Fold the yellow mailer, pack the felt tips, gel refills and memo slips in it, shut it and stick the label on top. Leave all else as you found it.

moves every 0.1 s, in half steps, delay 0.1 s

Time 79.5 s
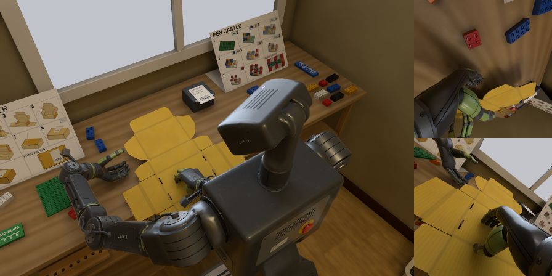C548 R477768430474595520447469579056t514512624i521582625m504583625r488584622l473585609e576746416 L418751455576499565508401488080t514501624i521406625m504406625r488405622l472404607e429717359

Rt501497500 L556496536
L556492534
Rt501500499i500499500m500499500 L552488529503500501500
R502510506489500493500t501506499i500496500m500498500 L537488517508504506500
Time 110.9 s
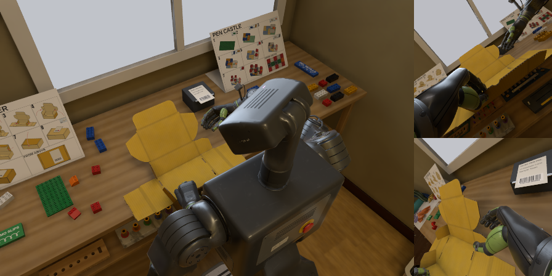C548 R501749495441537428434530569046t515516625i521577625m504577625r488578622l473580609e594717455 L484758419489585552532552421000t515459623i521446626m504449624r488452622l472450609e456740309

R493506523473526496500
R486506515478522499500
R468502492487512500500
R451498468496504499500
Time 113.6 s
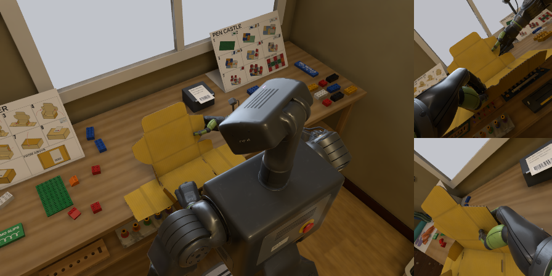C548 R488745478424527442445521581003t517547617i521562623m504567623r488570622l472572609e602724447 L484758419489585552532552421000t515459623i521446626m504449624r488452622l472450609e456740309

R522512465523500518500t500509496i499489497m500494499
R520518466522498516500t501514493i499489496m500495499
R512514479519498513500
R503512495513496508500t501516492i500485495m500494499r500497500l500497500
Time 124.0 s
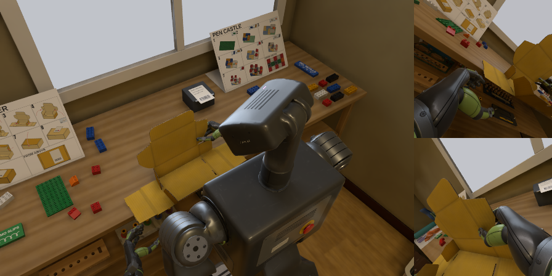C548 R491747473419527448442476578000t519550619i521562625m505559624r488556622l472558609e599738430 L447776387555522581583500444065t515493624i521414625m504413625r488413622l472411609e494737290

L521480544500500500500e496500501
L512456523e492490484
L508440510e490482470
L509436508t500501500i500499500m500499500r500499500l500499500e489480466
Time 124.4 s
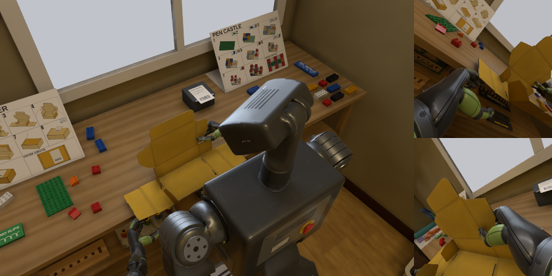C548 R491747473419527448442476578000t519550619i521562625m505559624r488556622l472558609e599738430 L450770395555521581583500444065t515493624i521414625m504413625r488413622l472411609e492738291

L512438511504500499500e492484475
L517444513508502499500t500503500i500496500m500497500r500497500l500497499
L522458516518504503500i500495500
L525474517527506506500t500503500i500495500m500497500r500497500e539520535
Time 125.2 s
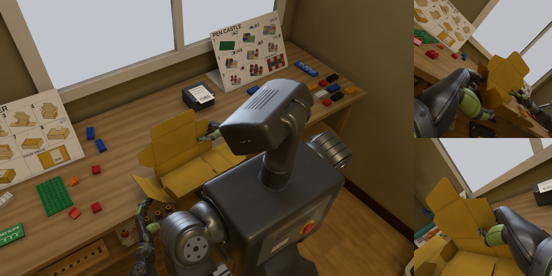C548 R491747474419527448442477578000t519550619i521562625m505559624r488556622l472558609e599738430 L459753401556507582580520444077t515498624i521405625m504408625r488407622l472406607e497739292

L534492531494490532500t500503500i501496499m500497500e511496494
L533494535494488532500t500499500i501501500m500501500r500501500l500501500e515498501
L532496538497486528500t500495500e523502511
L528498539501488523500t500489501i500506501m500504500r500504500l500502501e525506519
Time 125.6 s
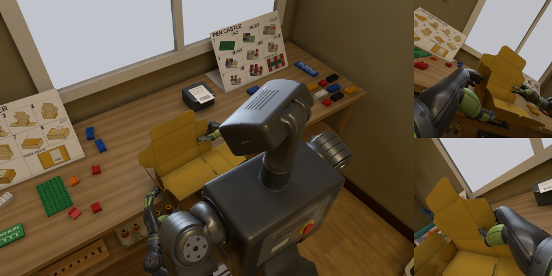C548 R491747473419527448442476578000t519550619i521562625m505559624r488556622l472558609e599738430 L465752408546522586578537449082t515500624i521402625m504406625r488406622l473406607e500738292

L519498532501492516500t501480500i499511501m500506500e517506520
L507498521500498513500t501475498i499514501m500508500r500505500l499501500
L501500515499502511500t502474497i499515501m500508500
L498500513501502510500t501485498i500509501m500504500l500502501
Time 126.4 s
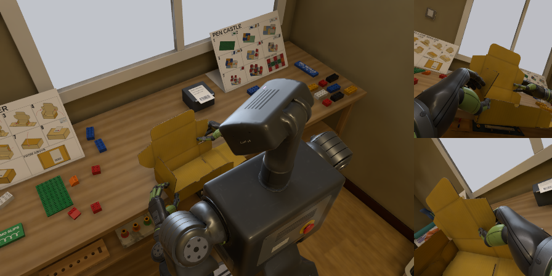C548 R491747473419527448442476578000t519550619i521562625m505559624r488556622l472558609e599738430 L468752415537530588569554452035t516472623i520422625m504423624r488419622l473417610e502741297

L501494515494504527500t498515501i501496500m500494501r500496500l500498499e469504496
L505494515494504532500t498512501i501498500m500497500r500498500l500499499e452500489
L507496515488504534500t499511501i501496500m500496500r500497500l500497500
L509496514483504531500t499507500m500499500l500499500
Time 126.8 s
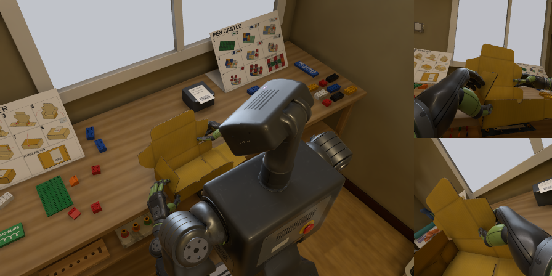C548 R491747473419527448442476578000t519550619i521562625m505558624r488556622l472558609e599738430 L468751417531542585556565448052t515486624i521419625m504420625r488419622l472417609e495741296

L511494513482504529500
L512494511482504529500t500502500i500500501e305450491
L506500504486502522500t500499500e336448506
L500506500491500509500t500493500i500503500m500501500r500505500l500505500
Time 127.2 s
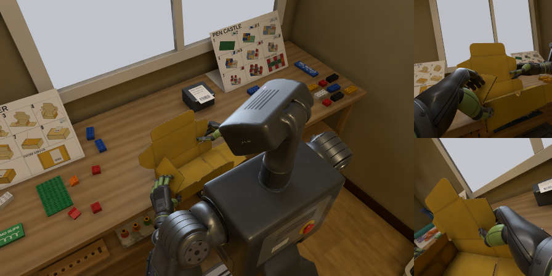C548 R491747473419527448442476578000t519550619i521562625m505559624r488556622l472558609e599738430 L469750419522558579540568439061t515493624i521416625m504418625r488418622l473416609e466735292

Lt500489500i500505500m500502500
hold
L501500502
Li500506500r500501500l500501500
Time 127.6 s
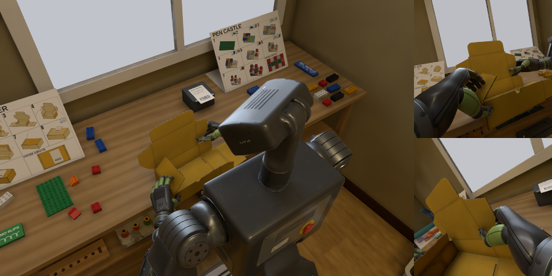C548 R491747473419527448442476578000t519550619i521562625m505559624r488556622l472558609e599738430 L469751419521560577539567437055t515488624i521416626m504420625r488423622l473421609e456731293

L499500503t500493500m500501500r500501500
R499514496 L496500501r500502500l500501500 B500499500
R494514496e501500502 L494500500i500506499m500502500l500502500 B500497500
R491514492e499500503 L492500496t500495499i500505499r500502500e506500494 B500494500
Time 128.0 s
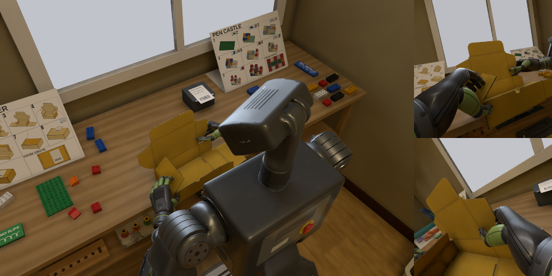C548 R491747473419527448442477578000t519550619i521562625m505558624r488556622l472558609e599738430 L469751419521560577539567437051t515486625i521418626m504421625r488424622l473422609e456731292

R488514489 L488500496t500497500i500504500e511498490 B500492500
R485514488 L485500494t500498500i500502500 B500490500
R483514487 L482500491t500499500m500499500 B500489500
R480514484 L480502490i501501500 B500487500
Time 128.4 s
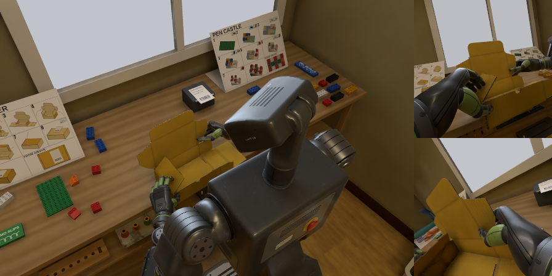C548 R491747473419527448442476578000t519550619i521562625m505558624r488556622l472558609e601738432 L469751419521560577539567437050t516486625i520420625m504422625r488426622l473423609e460730292

R477514482 L478502491t500499500 B500486500
R477514482 L477502489 B500485500
R475514483 L477500487t499499500 B500485500
R475514481 L475502487t499499500e528504489 B500484500
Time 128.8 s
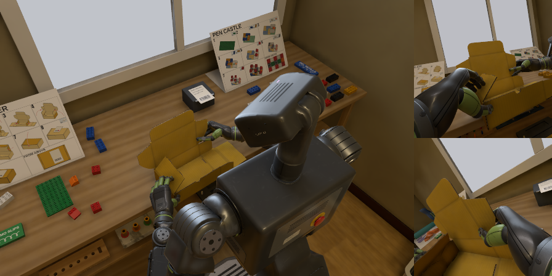C548 R491747473419527448442476578000t519550619i521562625m505559624r488556622l472558609e603739435 L469751419521560577539567437051t516486625i521420625m504421625r488426622l473423609e470730292

R475514481t490518489m501496499 L475502487e525504492 B500484500
R475514481 L475502487e523504494 B500484500
R475514483 L477502487e522504495 B500485500
R477514482 L477502489e516502497 B500485500
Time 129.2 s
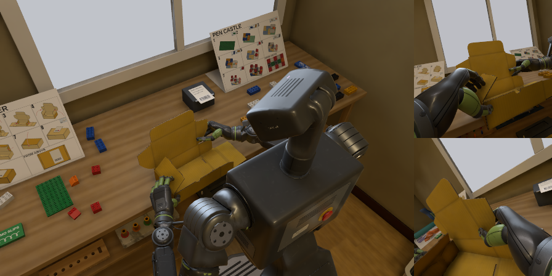C548 R491747473419527448442476578000t519550619i521562625m505559625r488556622l472558609e606740438 L469751419521560577539567437051t515487625i521420625m504421625r488426622l473423609e482731294

R478514484 L478502491e512502498 B500486500
R481514487 L480500492e508500499 B500488500
R484514489 L483500493e506500498 B500490500
R486514490 L485502494t500499500e504500499 B500491500
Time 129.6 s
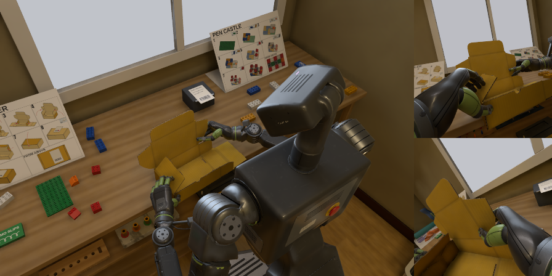C548 R491747473419527448442476578000t518550619i521562625m505559625r488556622l472558609e608740441 L469751419521560577539567437051t515487625i521420625m504421625r488426622l473423609e490731296

R491514492 L491502497e504502499 B500493500
R494514496 L494502500e502502499 B500495500
hold
R500514500
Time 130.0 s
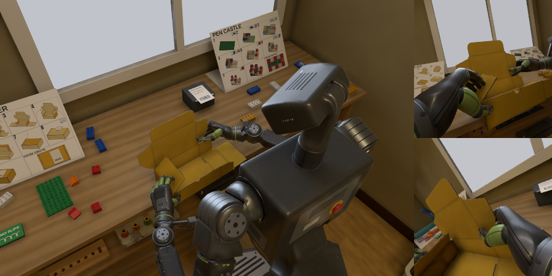C548 R491747473419527448442476578000t518550619i521562625m505559625r488556622l472558609e609740443 L469751419521560577539567437051t515487625i521420625m504421625r488426622l473423609e493731297

hold
hold
R501500502500500500500 L504500505491500509500
L509500508483502518500
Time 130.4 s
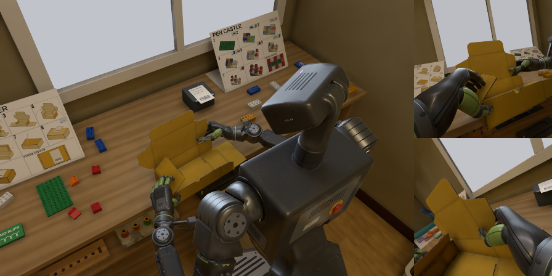C548 R491747473419527448442476578000t518550619i521561625m505559625r488556622l472558609e609740443 L469751419520560577539567437051t515487625i521420625m504421625r488426622l473423609e493731297

L516498511482504521500e335404498
L516498509482504521500e330392527
L509502503478502522500e361402544
R501504502 L509504503477502525500e401428550
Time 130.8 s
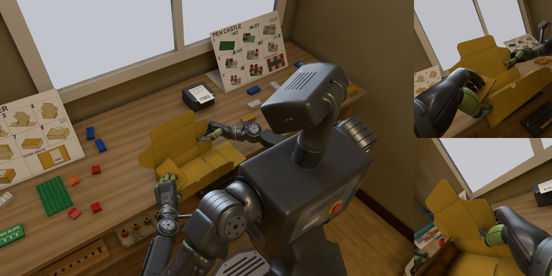C548 R491747473419527448442476578000t517549620i520561625m506559625r488556622l472558609e609740443 L471751420511573567527563427051t516486625i521420625m504421625r488426622l473423609e464714297

L512504504475502527500i500501500e432452550
L514504504473502528500t499500500m500499500r500498500l500498500
L514504504473502526500t499501500i500499500m500498500r500495500l500495500
L515506506472502522500r500493500l500494500
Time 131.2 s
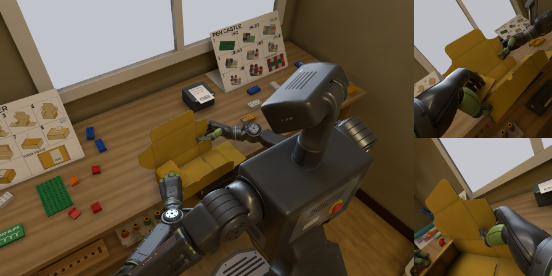C548 R491747473419527448442476578000t517549620i520561625m506559625r488556622l472558609e609740443 L473752421496585553515553417051t515486625i521419625m504421625r488425622l473422609e448702307

L515506506472504518500t500504500i501497500m500496500r500492500e478504543
L511504503480506509500l500496500e470482544
L504502499487504504500t500505500i501496500m500495500r500495500l500496500e461458542
L503500497490504501500i500496500m500495501e463450542
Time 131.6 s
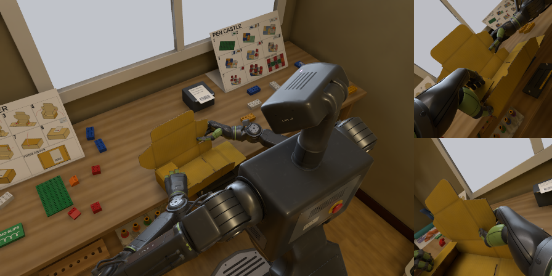C548 R491747473419527448442476578000t517549620i520561625m506559625r488556622l472558609e609740443 L475753421488591539508540409059t515490625i521416625m504416625r488416622l473416609e442702316

L500500494491502499500l500497500e468448538
L496502495491506499500t500504500i500496500m500495500r500497500e472444535
L492502496494510500500i500497500m500496500r500497500l500498500e477442533
L492502496494514500500t500505500i500495500m500495500r500495500l500497499e482442527
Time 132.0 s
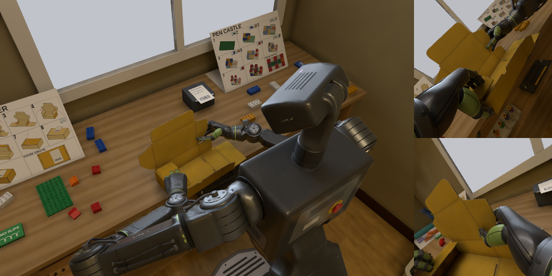C548 R491747473419527448442476578000t517549620i520561625m506559625r488556622l472558609e609740443 L474753420489593534505535406068t515494625i521411625m504410625r488413622l473412609e435690324

L492500496491518499500i500496500m500496500e486442522
L492500496491520497500t500505500i500494500m500494500r500495500l500495499e487440519
L492500496491520499500l500497499e492448520
L491502497491522499500i500496500r500497500e494454513
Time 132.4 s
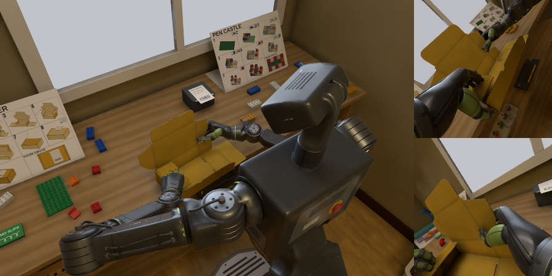C548 R491747473419527448442476578000t517549620i520561625m506559625r488556622l472558609e609740443 L473753419494595531493531405080t515499625i521404625m504404625r488407622l473407608e432678329

Rt492519489i499474487m499495498 L490502501493528498500l500498499e495460510
L487502504495534497500t500499500i500501500l500497499e499464511
L487500504495536497500t501493501i500506501m500503501e499472511
L487500506495536497500t501484500i500510501m500505500r500502500l500501501
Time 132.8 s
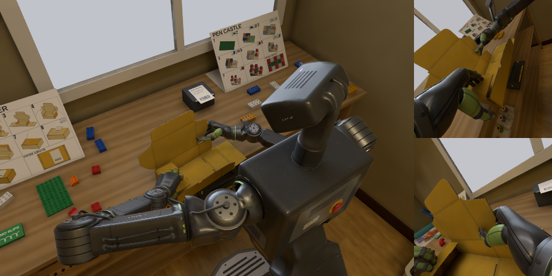C548 R491747474419527448442476578000t518549620i522561625m505558625r488556622l472558609e609740443 L470753419502596528472527408083t515500625i521402625m504402625r488405622l473404607e431669330

L489500510496536495500t501473499i499515501m500509500
L490502514498536494500t501475498i499515501m501510500r500504500l500504502
Re497500499 L491504511500534494500t499512499i500501499m500504500e497524511
Re497500497 L491504511500534494500t499518500i500499499m500504500r500504500l500503501e499532509
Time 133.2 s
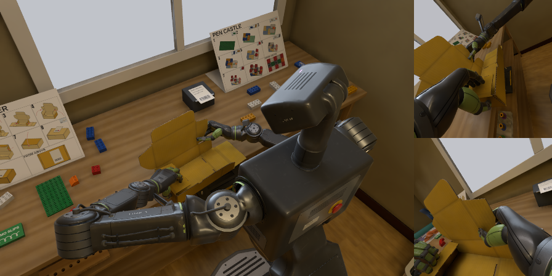C548 R491747474419527448442476578000t518549620i523561625m504558625r488556622l472558609e610740444 L468753421512596525450528418046t516473624i521414627m504411625r488408622l473408608e431668333

L493504511501528491500e499534511
L497502511503524491500t500503499i500502499m500505500r500505500l500504501e500534513
L501502510503520491500t500499500i500503500m500505501e500532513
L501504510503518491500t500499500i500501500m500501500r500505500l500504500e501532515
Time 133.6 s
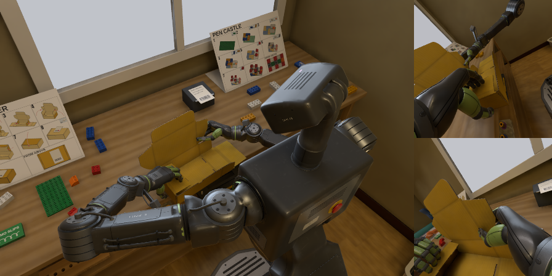C548 R491747474419527448442476578000t518549620i523561625m504558625r488556622l472558609e609740443 L467753423523595523436533430063t515492624i521414625m504414625r488413622l473412609e431674335

L503504509503516491500t501490500i500505500m500503500e501528515
L503504509503516491500t501481498i500510499m500504499r500505500l500504500e501528516
Rt492520488i497475488 L501504510504516492500t502468494i500517499m500509499r500503500e502530518
L503504509504514492500t499504500i500501500m500503500e503530520
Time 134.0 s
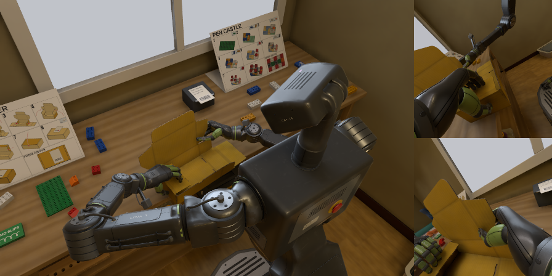C548 R491747474419527448442476578000t518549620i523561625m504558625r488556622l472558609e609740443 L467754425533592522430539440044t516479624i521422625m504418624r488418622l473416609e431680338

L504502507503508495500t499511501m500501501
Ri498474487r501495498 Lt497515501i500494500
Lt499507500
Lt500501500i500499500m500500501
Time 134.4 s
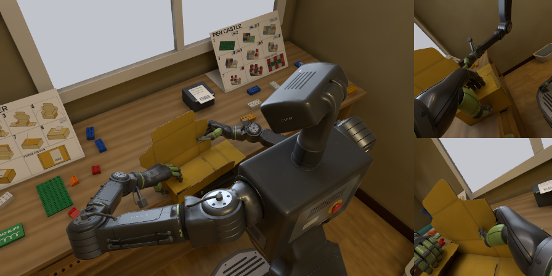C548 R491747474419527448442476578000t518549620i521561625m504558625r488555621l472558609e609740443 L467754426537591521429542444053t515488624i521420625m504420625r488419622l473417609e431684340

Lt500498500
Rr500497499 Le504516492
Le506528487
Le508530485
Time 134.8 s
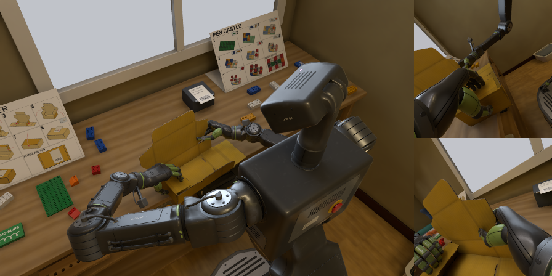C548 R491747474419527448442476578000t518549620i521561625m504558625r488555621l472558609e609740443 L467754426537591522429542444052t515487624i521419625m504420626r488419622l473417609e431685339

Rm501495497r500498499 L502498499e508530487
Lm501500500e509530489
Le509530491
Le511532490
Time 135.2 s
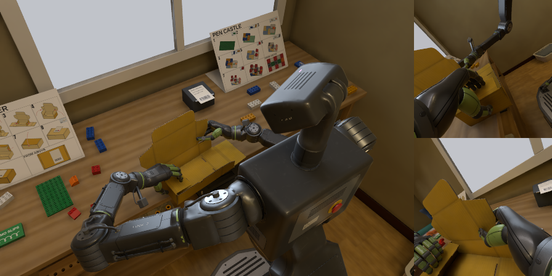C548 R491747474419527448442476578000t518549620i521561625m505558624r488555621l472558609e609740443 L467754426537591521429542444052t515487624i521419625m504419626r488419622l473417609e433691336

Lm500501500e512532492
L503500501e513534494
Le515534493
Le516536492
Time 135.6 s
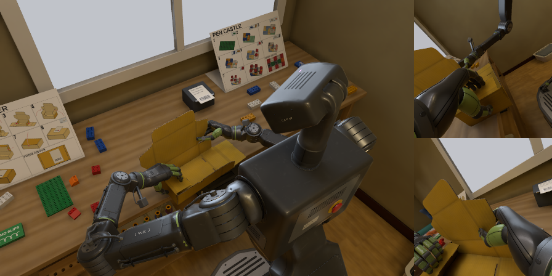C548 R491747474419527448442476578000t518549620i521561625m505559624r488555621l472558609e609740443 L467754426537590521429542444052t515487624i521419625m504419626r488419622l473417609e436698334

Le517536494
L502498499e513530496
Rt493520488r500499500 Lm499502499e508516499
hold
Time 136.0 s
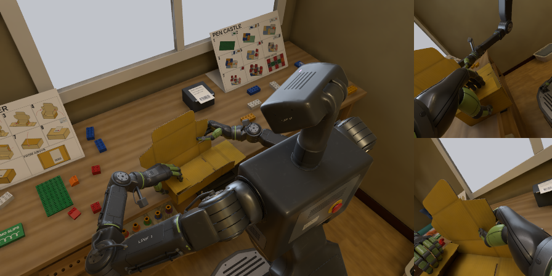C548 R491747474419527448442476578000t518549620i521561625m505559624r488555621l472558609e609740443 L467754426537590521429542444052t515487624i521419625m504419626r488419622l473417609e439705332

hold
hold
Rr501500500 L502500499501500504500t500499500i500501500m500501500r500501500
L505506503504494513500t500496500i500502500r500506500l499506500
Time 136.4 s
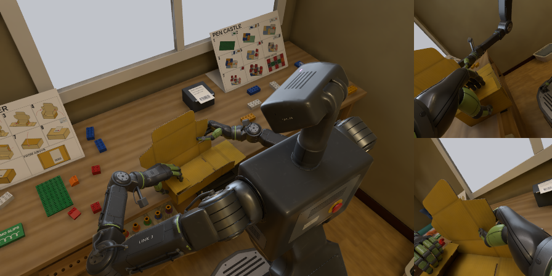C548 R491747474419527448442476578000t518549620i521561625m505559624r487556622l472558609e609740443 L467754426537591521429542444052t515487624i521420625m504420625r488419622l473417609e440706332

L509514503509488522500t501492499i500504500m500502500
L509518501507490521500l500504500
Rr500498500 L504518499499496515500t500494500i500504500m500503500r500503500l500502500
L502522499495500510500l500502500
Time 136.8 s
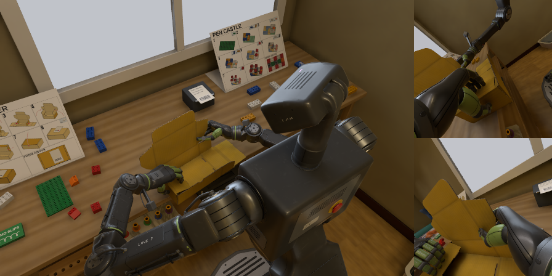C548 R491747474419527448442476578000t518549620i521561625m505559624r488556622l472558609e609740443 L468757426523594527427535441045t515482624i521422625m504421625r488425622l472423609e439704329

Rr499499500 L503522501493500511500t500496500i500504500m500502500r500502500l500503500
Rr499502500 L503522501489500512500t500495499i500504500m500502500r500502500l500503500
Rm499495498r499503501 L503518501486500515500i500504500m500503500r500503500
Rr500499499 L505516503482500521500t500495500i500504500l500502500
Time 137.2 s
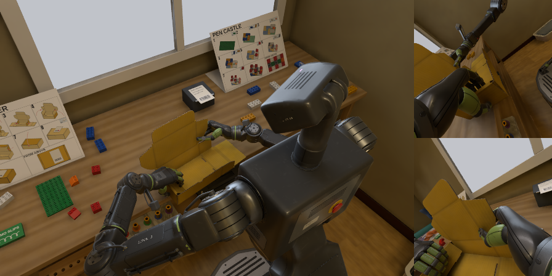C548 R491747474419527448442476578000t518549620i521561625m505559624r487557622l472558609e609740443 L467762426515597521425525439039t515479624i521425625m504424625r488427622l472426609e439704331

Rr501496498 L506514504479500526500t501495500i500504500m500502500l500502500
L503508503482500523500t501493500i500504500m500502500r500502499
Rt496515492i499480491m500496498 L501504502487500517500t501491499i500505500m500503500l500502500
Rt498505498i500493498m500499500r499500500 L500502500t500490498i500506499m500504500l500503500
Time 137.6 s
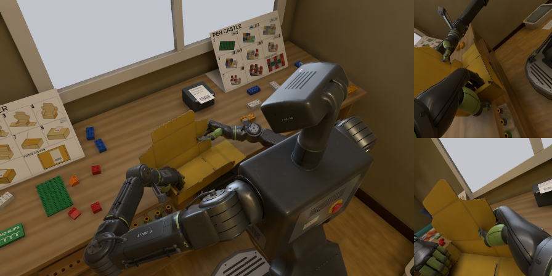C548 R491747474419527448442476578000t518549620i521561625m504558624r488555621l472558609e609740443 L467764426499600508422504437033t515476624i521428625m504427625r488430621l472428609e438703336

Rt500499500i500501500m500501500r499502501l500501500 L499500498t500489498i500507499m500504500l500503500
Rt499497500i499503500m500503500r500504500l500504500 L499496496t500488497i500507498m500504499l500503500
Rt498495501i500504500m500505500r500506500l500505500 L499494496500500500500t500488497i500507498m500503499
Rt499496500 L499494496t500488497i500508498m500504499r500501500l500503500
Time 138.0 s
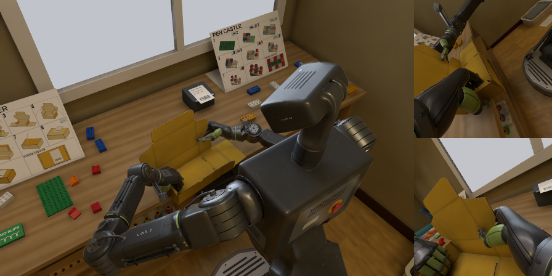C548 R491748474419527448442476578001t518547620i521564625m504561625r487558622l472560609e609740443 L466765425496600506422501437023t516470623i521433624m504432624r488431621l473432609e437703337

Rt499492501i500504500m500504500r500507500l500507500 L497492497i500508499
R506494500t498489503i499502500r500506500l500507500 L497492497t501489497i500509498m500504499
R511494501t498486503i499502500m500504500r500507500l500507500 L499494496t501488496i499510497m500504499r500501500l500502500
R511494501t498488503 L499496496t501486496i499511497m500505499
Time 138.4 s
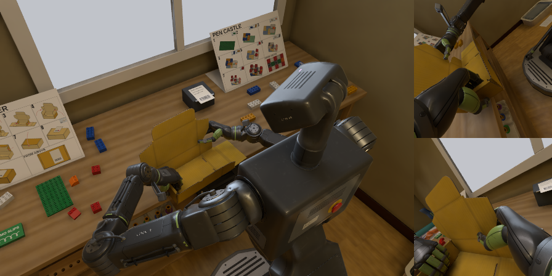C548 R491747474419527448442476578015t516537622i521568625m504565625r487566622l472568609e609740443 L465764425496600506422501437019t515468623i521434625m504433624r488431621l473434609e437702336

R513494502t499490502i500502500m500504501r500503500l501504500 Lt501485495r500501500
R525492513 Lt502484495i500511497m501505499r500501500
R542492524t500495500i500502500m500502500r500502500 Lt502483495i500512497m501506499r500502500l500501500
R553494533l500501500 Lt502483494i500513496m500506498
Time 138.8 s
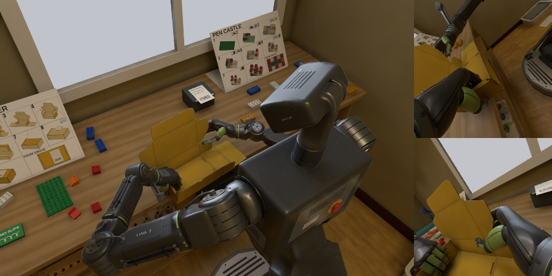C548 R495746476419527448442476578030t515525625i521570625m504570626r487570622l473572609e612740443 L465763425496600506422501437015t515465623i521436624m504435624r488433621l473435609e437702336

R560494541t500497500i500501500m500502500r500502500l500502500 Lt502482493i499514496m500507498l500502500
R563492544i500501500 Lt502482493i499514496m500507498r500502500l500502500
R559494539 Lt502482493l500502500
R537496523 Lt502484494i500512496m500505499r500502500l500502500
